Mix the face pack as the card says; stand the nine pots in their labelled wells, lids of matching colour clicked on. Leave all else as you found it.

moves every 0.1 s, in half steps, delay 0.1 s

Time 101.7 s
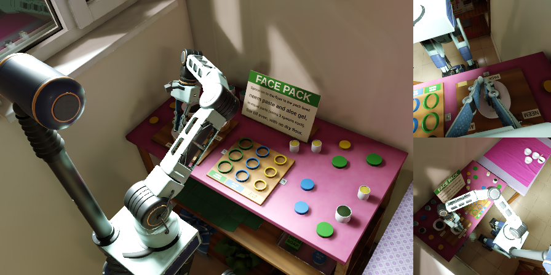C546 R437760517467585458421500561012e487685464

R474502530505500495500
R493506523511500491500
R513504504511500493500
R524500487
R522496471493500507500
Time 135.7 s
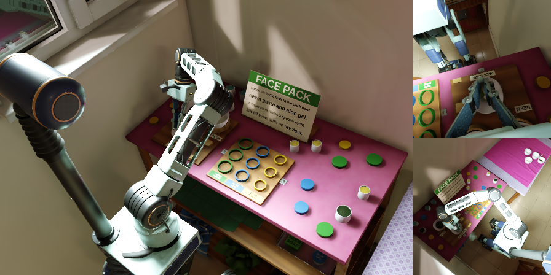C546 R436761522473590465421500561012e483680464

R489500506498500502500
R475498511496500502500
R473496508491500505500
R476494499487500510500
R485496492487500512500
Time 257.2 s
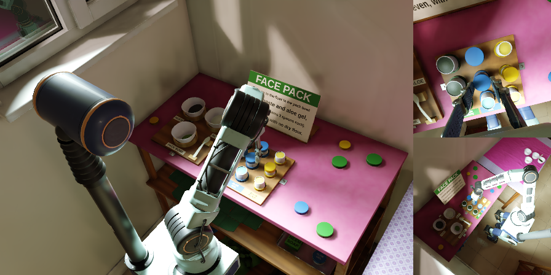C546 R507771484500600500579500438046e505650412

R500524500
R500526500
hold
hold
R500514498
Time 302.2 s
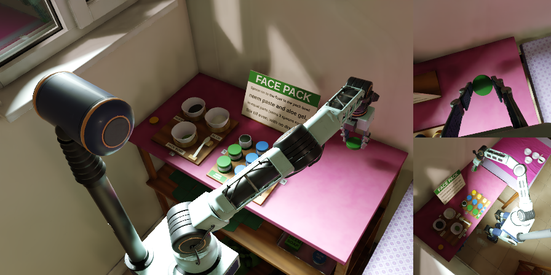C546 R597763487514598516579499438052e534676407

R397502528
R399500527
R399500527
R399500527
R397500528e465470511
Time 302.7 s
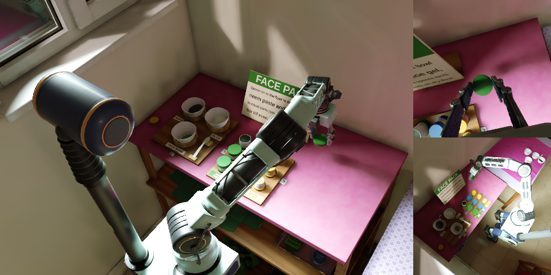C546 R569763494513598516579499438052e524663407

R397500528e465474511
R399500527e464476517
R397500528e462478519
R397500528e462478521
R399502527e465482523
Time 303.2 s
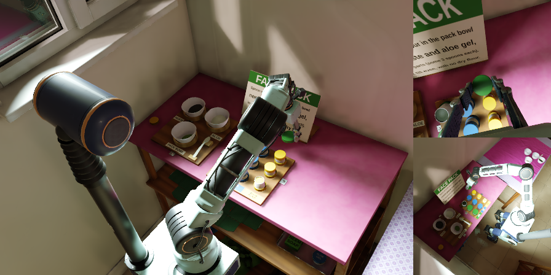C546 R540763501513598516579499438052e514656412

R399504527502500500500e465486525
R399506527
R403512527
R411518526
R434518519
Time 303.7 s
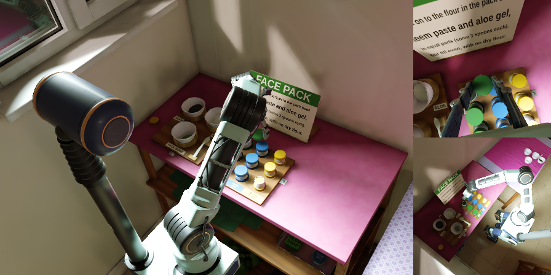C546 R513765508514598516579499438052e503652420

R457512512
R480508505
R496502501500500502500
hold
hold
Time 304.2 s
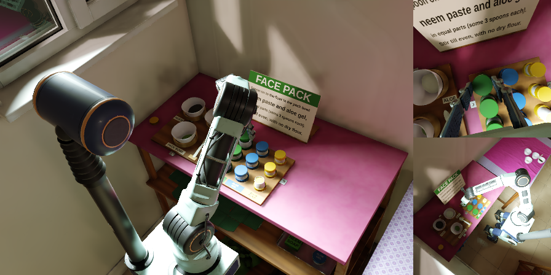C546 R502768511513598516579500438052e500653424

R498508500
R496514499
R498518498
R500520500
R500522500
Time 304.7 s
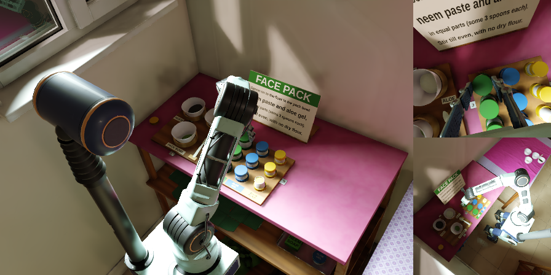C546 R502770510513598516578500438052e500653425

R500520500
R500518500
R500524500
hold
hold
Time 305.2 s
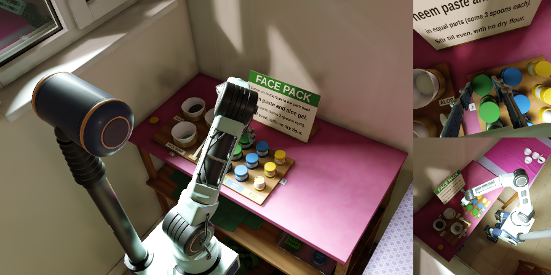C546 R502772510514598517579500438052e500654427

R500514500
R500506500498500502510
R500504500
hold
R500498500
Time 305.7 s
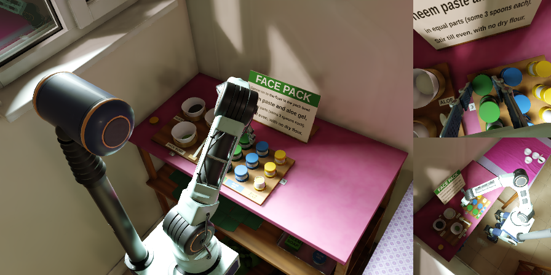C546 R502773510513598516579500438058e500654426

R500494500
R500482500e503496490
R496466502500498500500e498492486
R472452514500492500500e489488491
R443450528502486500500e480488503
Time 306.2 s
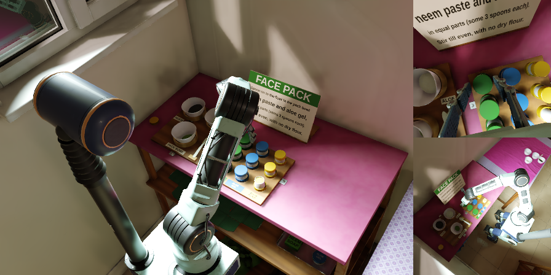C546 R502769511513598516579500439062e500653425

R418470539502482498500e476498519
R405490547502478498500
R400500551504476499500
R402500549504474499500
R402500549504474499500
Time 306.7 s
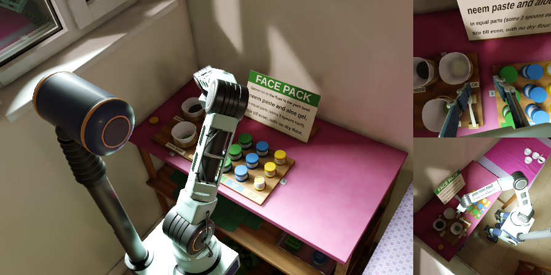C546 R480762521510597520589500454062e494654431

R400502549504474499500e478526547
R400500549504474499500
R401500547504476501500
R400500549504476501500
R400500549504474499500
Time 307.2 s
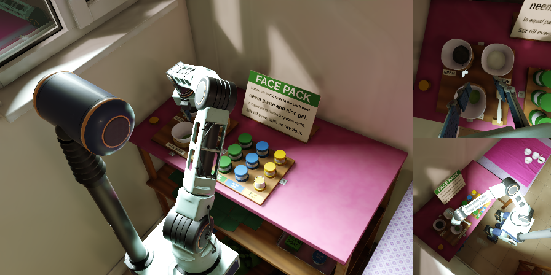C546 R453762534505597525597501476062e486661444

R402500549504474499500e460540548
R400500549504474499500e458544546
R401500547504476499500e451546545
R399498547504476499500
R399500547504476501500
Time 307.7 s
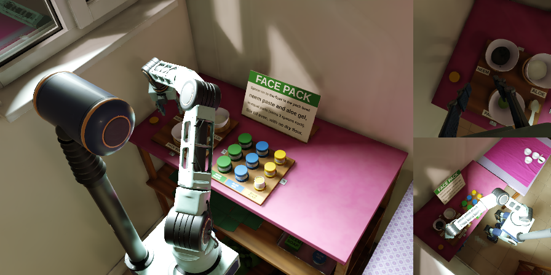C546 R425762547500596528600500500062e474672457

R403506549504476501500
R419532541504480499500
R437558530504484499500
R466560517
R491544507
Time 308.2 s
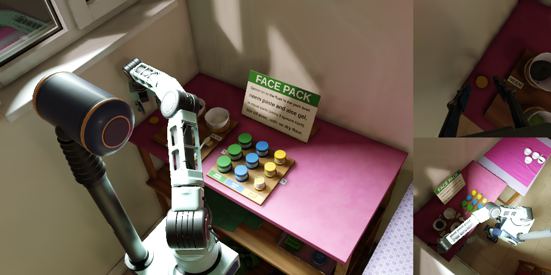C546 R402769558495596529598500520062e456688466

R502520502
hold
R500500500
R500500500
R500502500
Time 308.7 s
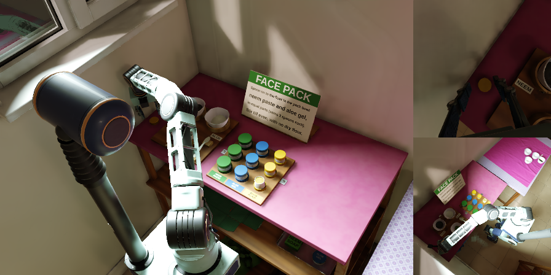C546 R401775559494595530598500520062e455691467

R502508500
R502516500
R504526499
R504530498e511514505
R504528499
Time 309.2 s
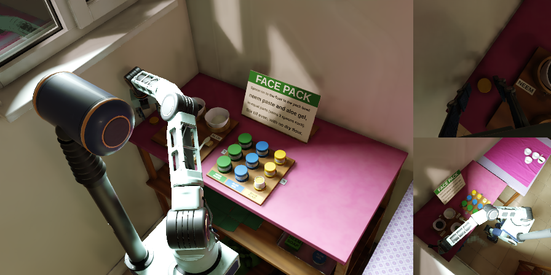C546 R401778559494595530598500520062e456692468

R504520499
R502510500
hold
hold
R500500500500498500470
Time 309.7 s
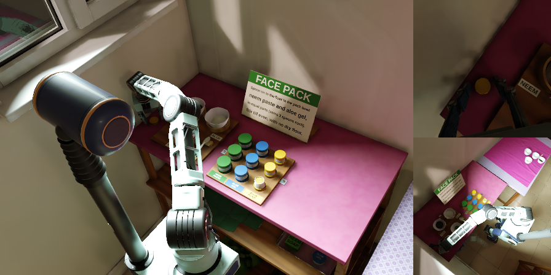C546 R402783559494595530598500520062e457694469

hold
R500500500500500500500
hold
hold
hold
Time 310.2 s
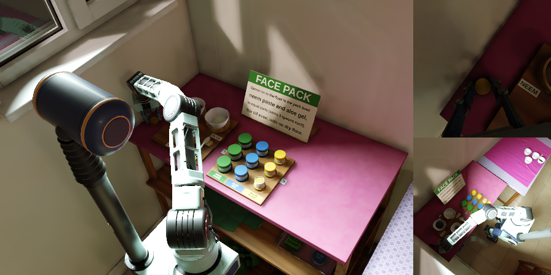C546 R402783559494595530598500521041e457694469

R500498500
R500484500
R502464498
R513436488
R525420475
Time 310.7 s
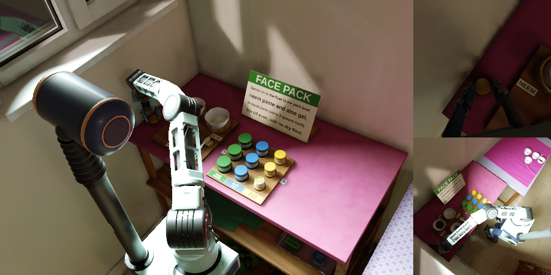C546 R402779558494595530598500521040e457692468

R547426458
R565448441e573426456
R576474432e580432449
R581492427e574440446
R581502425e567444441
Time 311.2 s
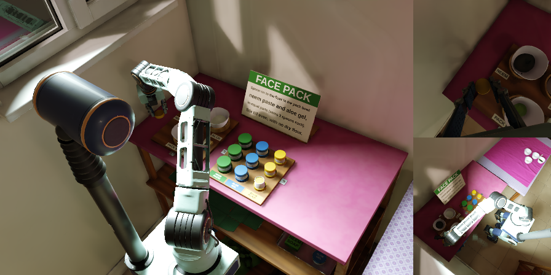C546 R415763546494595531598500521040e473673457

R581502425e561450440
R581502425e556452434
R583502425e550456433
R581502425e545460430
R581502425e539464428
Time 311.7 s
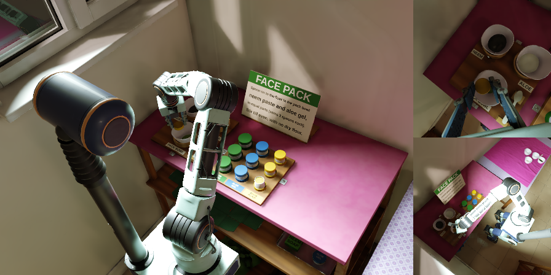C546 R438763526493595531598500521040e489658439

R581502425e537466425
R581500427e533470425
R581502427e528474424
R581502425e526478422
R579502425498500498500e526484420
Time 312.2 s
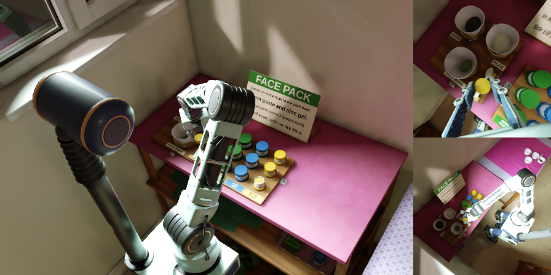C546 R460763506493595531598500521040e498648418

R579502427
R579502427496500501500
R581500425
R581502425e529504414
R581502425e529510412
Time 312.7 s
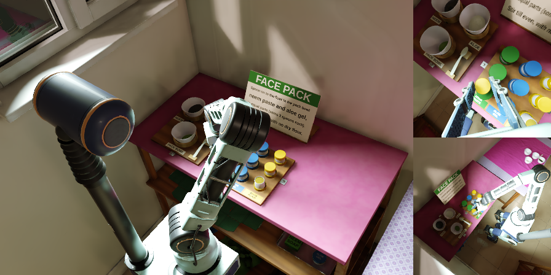C546 R482763486493595531598500521040e505645395

R583504425e529516412
R581508425e527522414
R577514427e524526418
R572518434
R554518449
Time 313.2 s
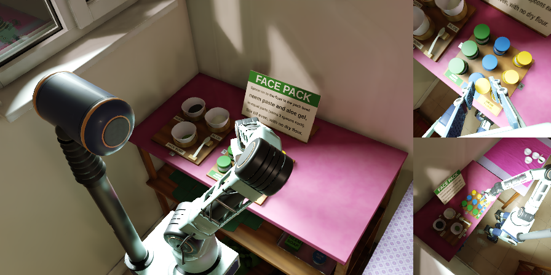C546 R504764466493595531598500521040e513650370

R534516467
R516508486
hold
hold
hold
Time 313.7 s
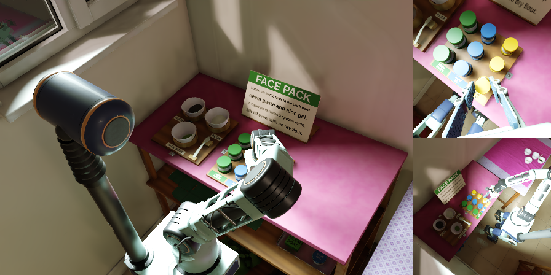C546 R512767458494595531598500521040e514654362

R501506506
R502510512
R499516510
R499520504
R500522500
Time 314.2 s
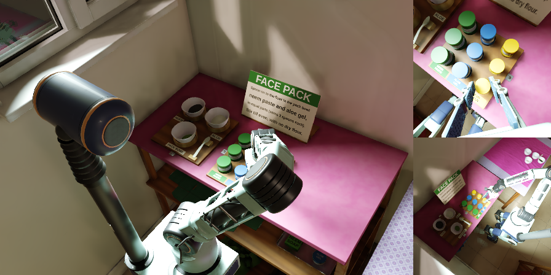C546 R512769460494595530598500521041e516654365

R500526500
R500534500
R500532500
hold
R498518500498500500490
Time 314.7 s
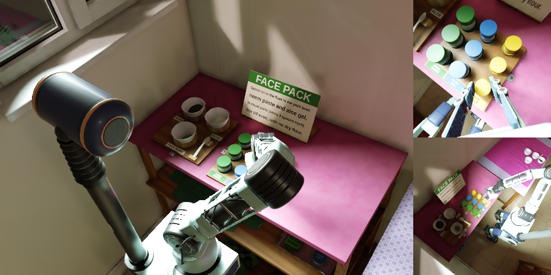C546 R512773460494595531598500521040e517654368

hold
hold
hold
hold
R498510500
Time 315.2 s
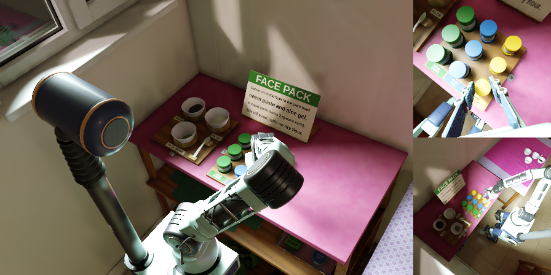C546 R512773460494595531598500521040e517654368

R498504500498500500511
hold
hold
hold
R502496500
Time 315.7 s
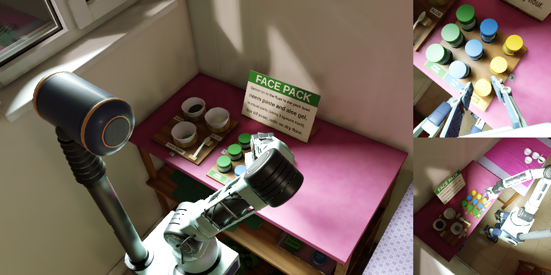C546 R512773460494595530598500521051e516654368

R502484500
R500466502
R495440511496506501500e482490484
R493424521492512501540e474482501
R489428536486520500540e468470536
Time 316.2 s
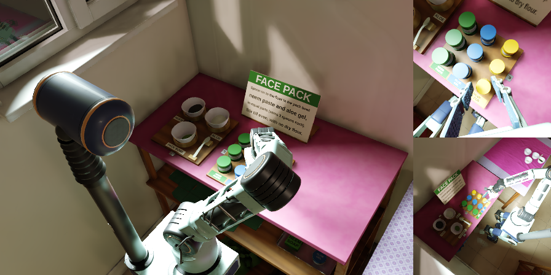C546 R512766461494595529598500519051e514652365

R484440546480526501540
R481450553480528501540
R480452551480530501540
R480452551480530501540
R482454551482528498540
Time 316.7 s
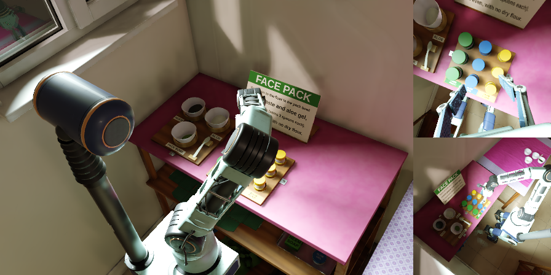C546 R508749472499599513600502495097e505645382

R485464540484522498500
R489476528488516500500
R496488515
R499496504500502500500
hold
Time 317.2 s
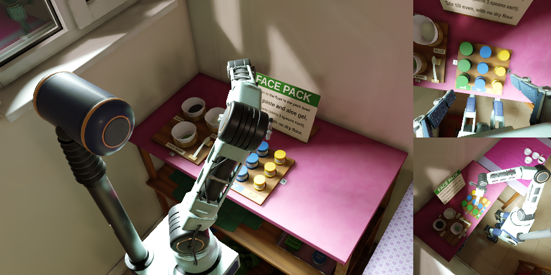C546 R504741482500600500597500477137e503645397

hold
hold
hold
hold
R502500500
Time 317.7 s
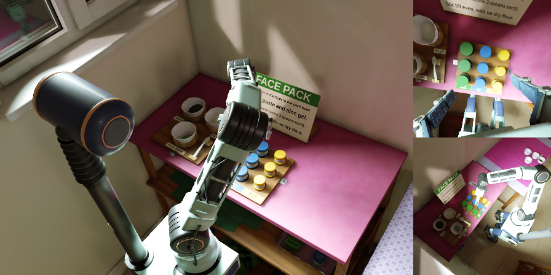C546 R504741481500600500597500477137e503645397

hold
hold
hold
hold
hold
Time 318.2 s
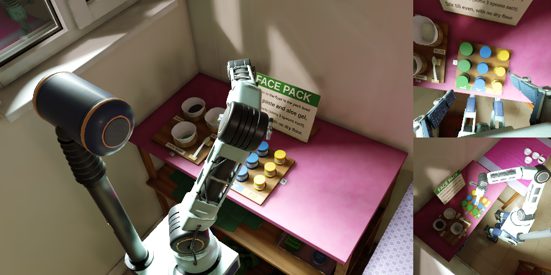C546 R504741481500600500597500477137e503645397

hold
hold
hold
hold
hold
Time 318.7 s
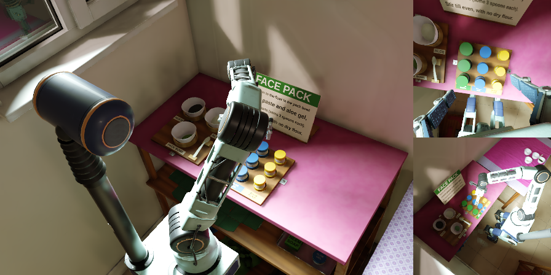C546 R504741481500600500597500477137e503645397

hold
hold
hold
hold
hold
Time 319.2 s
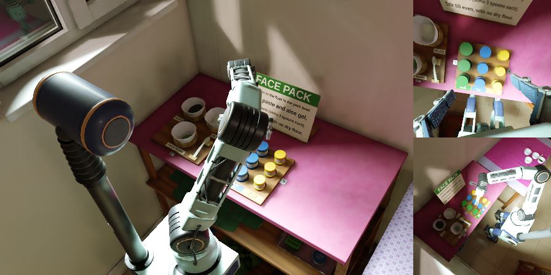C546 R504741481500600500597500477137e503645397

done
